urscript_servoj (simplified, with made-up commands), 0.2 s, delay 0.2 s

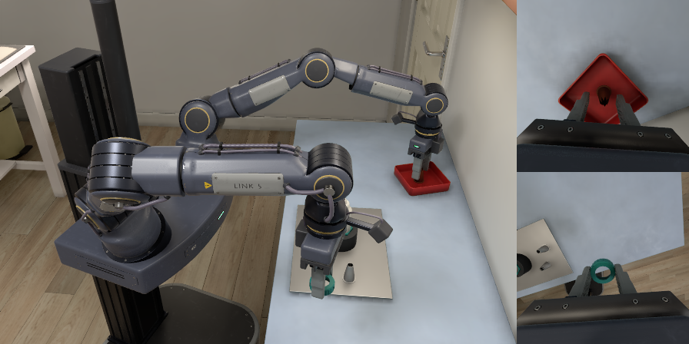R joints 18 40 42 63 -44 92 -164, 565 -253 213, 0 0 -100, 5 -100 0, 40. L joints 15 59 -6 38 -14 76 -31, 637 414 40, 1 0 -100, 26 97 0, 46. Torso joints 474. Base. Camera 734 -828 843, -37 74 -56, 91 42 -3
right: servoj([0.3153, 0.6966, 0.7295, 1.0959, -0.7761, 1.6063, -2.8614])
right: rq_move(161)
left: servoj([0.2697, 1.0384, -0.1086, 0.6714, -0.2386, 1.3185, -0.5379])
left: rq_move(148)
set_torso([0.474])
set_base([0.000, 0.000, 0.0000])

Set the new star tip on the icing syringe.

right: rq_move(184)
left: servoj([0.1362, 0.9626, -0.1212, 0.7554, -0.2475, 1.3577, -0.4030])
